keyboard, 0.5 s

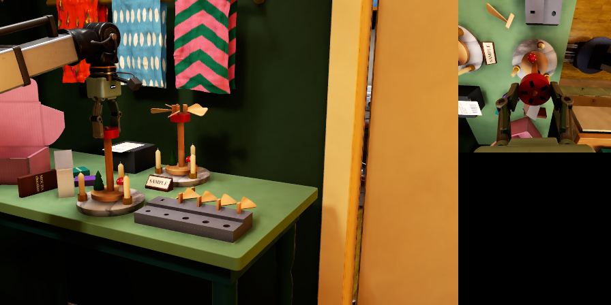R -305 229 1173, 1 100 0, -38 0 -92, 57. Base. Camera 426, 0 24 97, 100 0 0

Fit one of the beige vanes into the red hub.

> r15 z15
